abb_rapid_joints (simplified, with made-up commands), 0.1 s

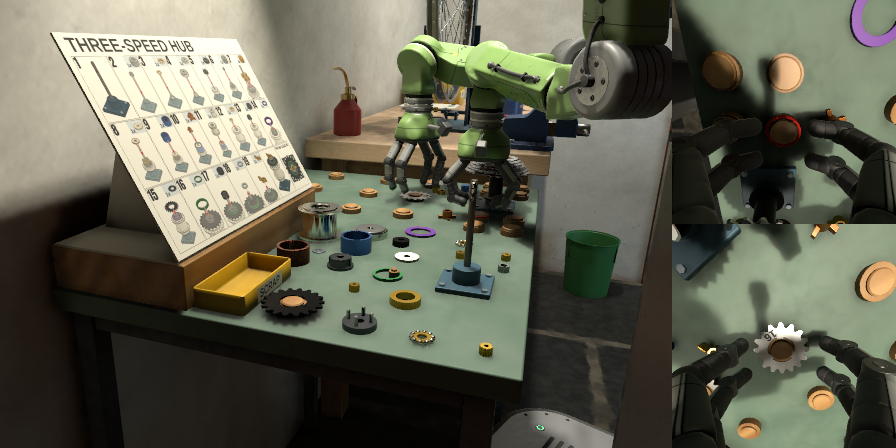R joints -38 -1 32 66 139 120 99, 411 64 840, 0 0 -100, 20 98 0, 72, tips 18 -44 146, 18 44 147, -18 44 147, -18 -45 147. L joints -32 -36 15 118 139 120 13, 238 101 828, 0 0 -100, 93 38 0, 41, tips 18 29 131, 18 -29 131, -18 -29 130, -18 29 130. Torso joints 797. Base. Camera -244 1046 1111, 64 -71 -30, -74 -67 1
T_ROB_R: MoveAbsJ [-38.3,-1.4,32.5,66.2,139.2,120.0,98.9], v10, fine, tool0;
T_ROB_R: g_MoveTo 72.4;
T_ROB_R: Set_thumb [18.3,-43.9,146.2];
T_ROB_R: Set_index [18.4,44.5,146.6];
T_ROB_R: Set_middle [-18.4,44.4,146.6];
T_ROB_R: Set_ring [-18.4,-44.6,146.6];
T_ROB_L: MoveAbsJ [-31.6,-35.8,15.5,117.8,138.9,120.4,12.5], v10, fine, tool0;
T_ROB_L: g_MoveTo 41.2;
T_ROB_L: Set_thumb [18.3,28.7,130.6];
T_ROB_L: Set_index [18.4,-28.5,130.9];
T_ROB_L: Set_middle [-18.4,-28.6,130.5];
T_ROB_L: Set_ring [-18.4,29.0,130.5];
Set_torso [796.6];
Set_base [0.0,0.0,0.0];

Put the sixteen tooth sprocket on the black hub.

T_ROB_R: MoveAbsJ [-38.2,-1.6,31.3,66.2,140.3,118.1,99.8], v50, fine, tool0;
T_ROB_R: g_MoveTo 72.2;
T_ROB_R: Set_thumb [18.3,-44.4,146.2];
T_ROB_R: Set_index [18.4,44.3,146.6];
T_ROB_R: Set_middle [-18.4,44.3,146.7];
T_ROB_R: Set_ring [-18.4,-45.2,146.4];
T_ROB_L: MoveAbsJ [-31.9,-34.9,14.1,116.3,140.5,117.6,14.4], v60, fine, tool0;
T_ROB_L: Set_thumb [18.3,29.1,130.5];
T_ROB_L: Set_index [18.4,-28.4,131.0];
T_ROB_L: Set_middle [-18.4,-28.5,130.3];
T_ROB_L: Set_ring [-18.4,29.3,130.5];
Set_base [-0.1,0.0,0.0];
